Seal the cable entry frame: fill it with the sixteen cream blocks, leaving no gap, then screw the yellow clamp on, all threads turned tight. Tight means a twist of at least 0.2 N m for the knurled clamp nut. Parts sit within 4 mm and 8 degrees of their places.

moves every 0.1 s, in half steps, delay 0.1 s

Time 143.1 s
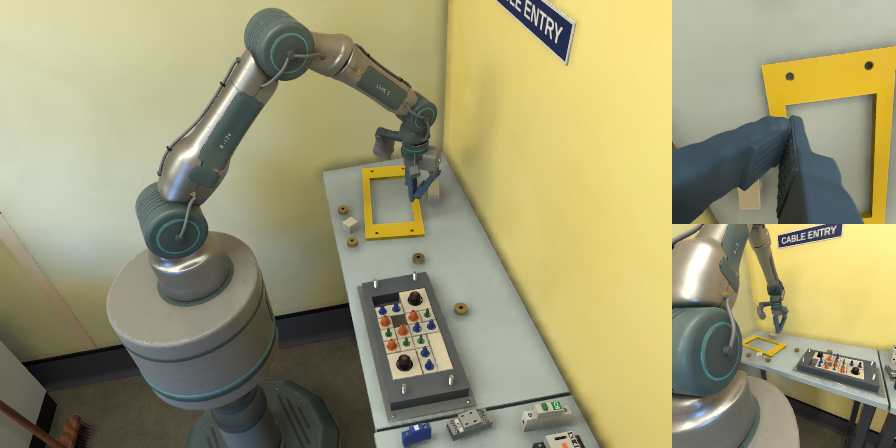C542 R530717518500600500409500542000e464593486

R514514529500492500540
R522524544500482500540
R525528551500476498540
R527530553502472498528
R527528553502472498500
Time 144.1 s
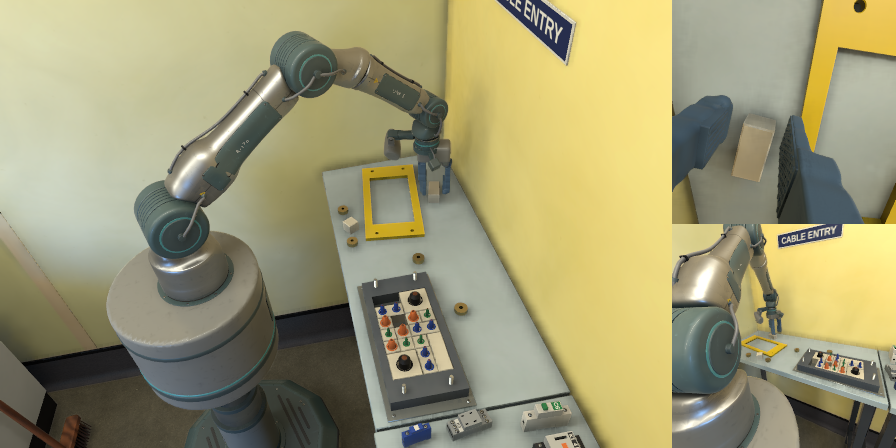C542 R540727537500600500401500515042e472609497

hold
R500516500502500498500
R500536502
R500540502
R500528502
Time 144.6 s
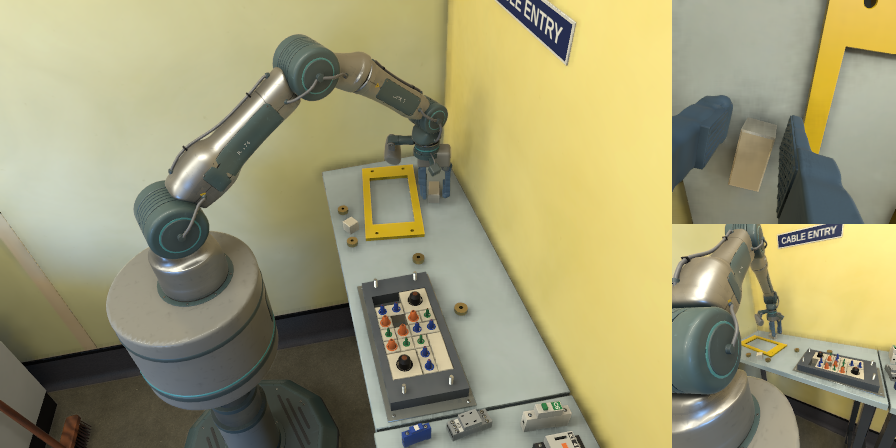C542 R541733538501600501401501515042e474612498

R502512500
R504506498502500500460
R504500498502500500460
R500500498500500500460
R498496498500500500470
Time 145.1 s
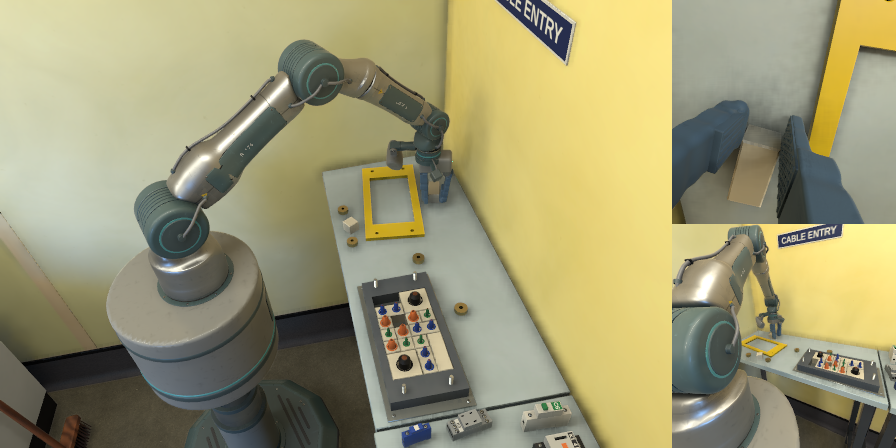C542 R541735538501600501401501515029e475614498

R498494498
R498474498
R498448496500502498500
R492420487500510498500
R482408470500518500500
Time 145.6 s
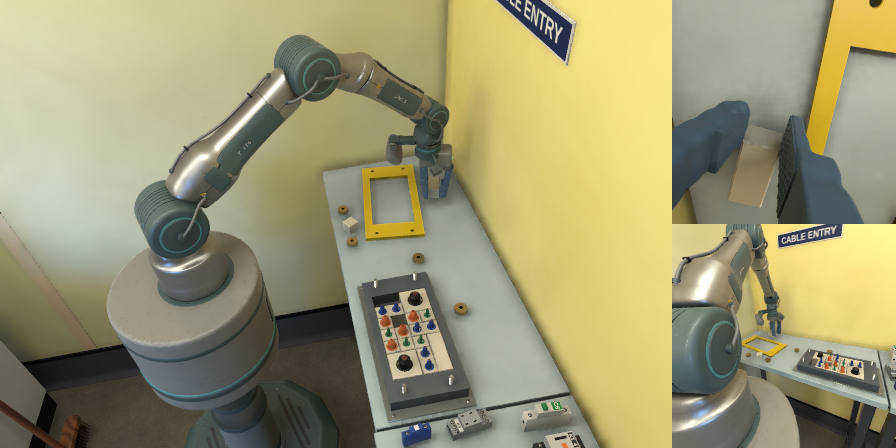C542 R541727537502600501402502518029e472608497

R466428436500528502500
R450460406500538502500
R439486389500546502500
R437494387500550502500
R437498387500552502500
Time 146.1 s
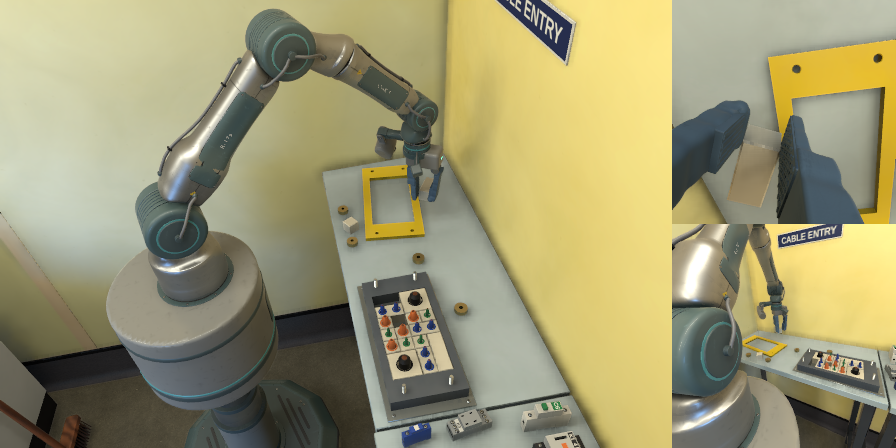C542 R529717514501600502413500550029e463590483

R437498387498554502500
R437500387498554502500
R438500389500554502500
R438500389500554502500
R438498389500552502500
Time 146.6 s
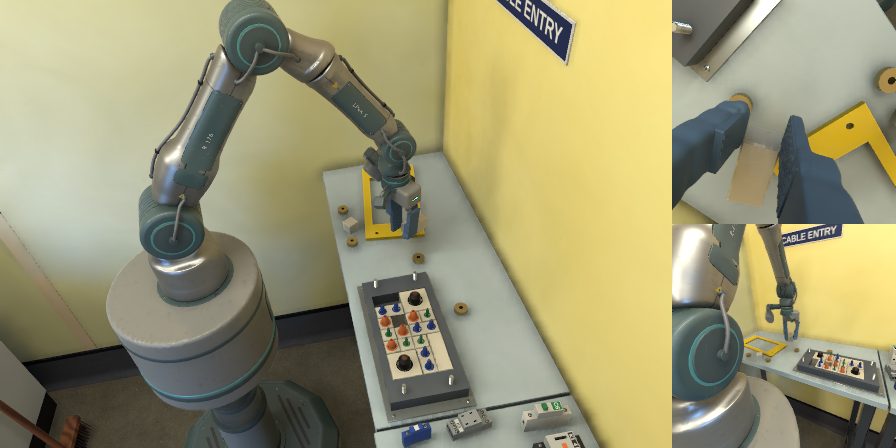C542 R514718485501600503447498585029e455580468

R437498387498550502500
R438498389498546500500
R440500395498540500500
R445502402498532500500
R456508421498520502500
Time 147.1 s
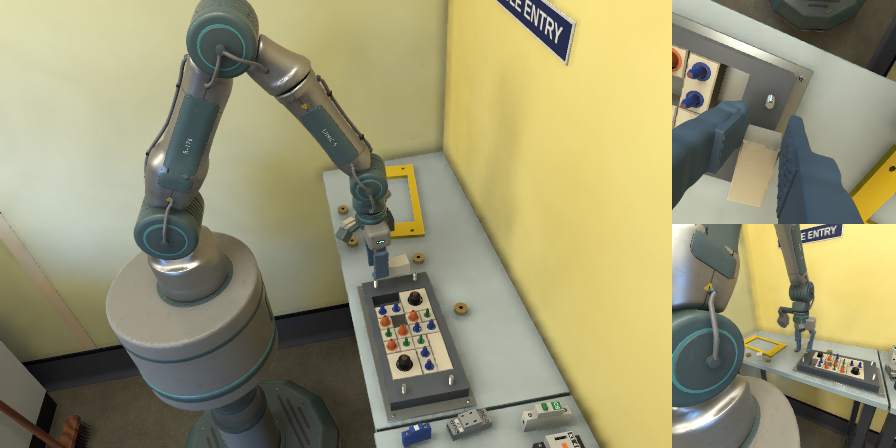C542 R499718458501600503482497598029e447574455

R469512444
R482510470498502500500
hold
hold
hold
